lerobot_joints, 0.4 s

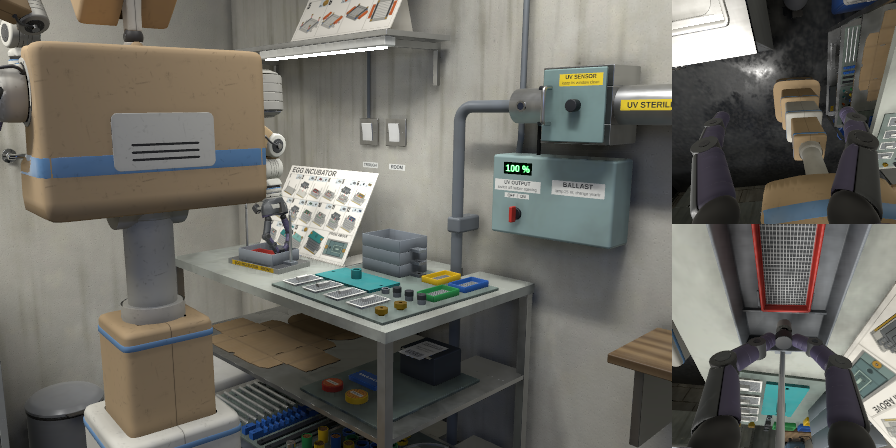R joints 86 7 120 69 61 17 -91, 360 -510 58, -19 -4 -98, 21 -98 -1, 16, tips 0 -17 145, 0 16 146. L joints 142 1 -129 82 -60 55 -102, 430 124 398, 1 0 -100, -1 -100 0, 126, tips 0 75 146, 0 -74 147. Torso joints 637. Base. Camera -1223 432 458, 80 -58 -18, -59 -81 -1
{"right_j1.pos": 86.2, "right_j2.pos": 6.7, "right_j3.pos": 119.7, "right_j4.pos": 69.3, "right_j5.pos": 61.0, "right_j6.pos": 16.5, "right_j7.pos": -91.0, "right_grip.pos": 13, "right_thumb_x.pos": 0.0, "right_thumb_y.pos": -16.8, "right_thumb_z.pos": 145.2, "right_index_x.pos": 0.0, "right_index_y.pos": 15.5, "right_index_z.pos": 145.9, "left_j1.pos": 142.0, "left_j2.pos": 1.0, "left_j3.pos": -129.1, "left_j4.pos": 82.5, "left_j5.pos": -60.0, "left_j6.pos": 54.8, "left_j7.pos": -102.2, "left_grip.pos": 100, "left_thumb_x.pos": 0.0, "left_thumb_y.pos": 74.5, "left_thumb_z.pos": 146.0, "left_index_x.pos": 0.0, "left_index_y.pos": -74.1, "left_index_z.pos": 146.5, "t1.pos": 637.0, "forward.pos": 0.0, "left.pos": 0.0, "turn_left.pos": 0.0}

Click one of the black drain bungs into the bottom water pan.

{"right_j1.pos": 85.2, "right_j2.pos": 7.2, "right_j3.pos": 120.3, "right_j4.pos": 67.8, "right_j5.pos": 60.5, "right_j6.pos": 16.4, "right_j7.pos": -90.2, "right_grip.pos": 1, "right_thumb_x.pos": 0.0, "right_thumb_y.pos": -2.4, "right_thumb_z.pos": 139.5, "right_index_x.pos": 0.0, "right_index_y.pos": -5.0, "right_index_z.pos": 137.3, "left_j1.pos": 142.0, "left_j2.pos": 0.9, "left_j3.pos": -129.1, "left_j4.pos": 82.3, "left_j5.pos": -60.0, "left_j6.pos": 54.9, "left_j7.pos": -102.2, "left_grip.pos": 100, "left_thumb_x.pos": 0.0, "left_thumb_y.pos": 74.5, "left_thumb_z.pos": 146.0, "left_index_x.pos": 0.0, "left_index_y.pos": -74.1, "left_index_z.pos": 146.5, "t1.pos": 637.0, "forward.pos": 0.0, "left.pos": 0.0, "turn_left.pos": 0.0}
